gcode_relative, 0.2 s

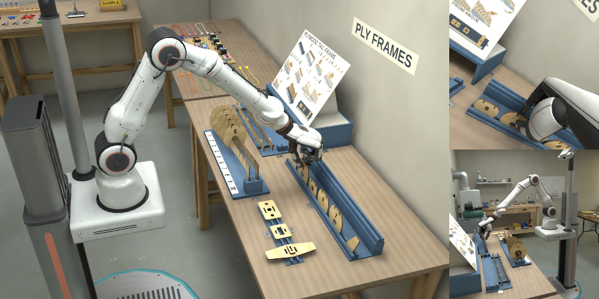R 725 36 95, 10 -1 -99, 99 -8 10, 3, tips 21 49 176, 22 84 178, 8 62 105, -14 57 94, -30 55 85. Base. Camera 101 -1164 1051, 21 80 -56, 97 -26 0

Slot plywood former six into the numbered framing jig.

G91 G1 X0.0 Y0.0 Z0.0 A0.0 B0.0 C0.0 S0.1
M100 (thumb) -0.1 3.5 0.0
M100 (index) -0.6 -3.3 0.0
